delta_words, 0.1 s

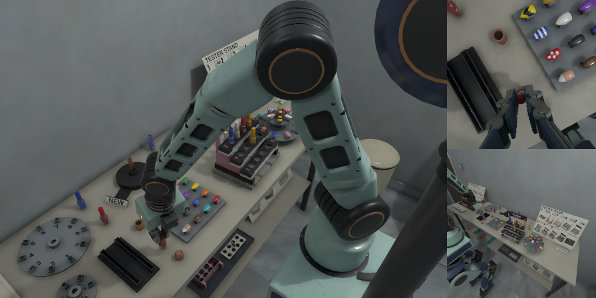R -164 711 493, -15 97 19, 80 1 60, 13. Base. Camera 796, 0 65 76, 100 0 0

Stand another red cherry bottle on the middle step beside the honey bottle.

R left 1 up 17 tipaway 0 close 5 B500500500
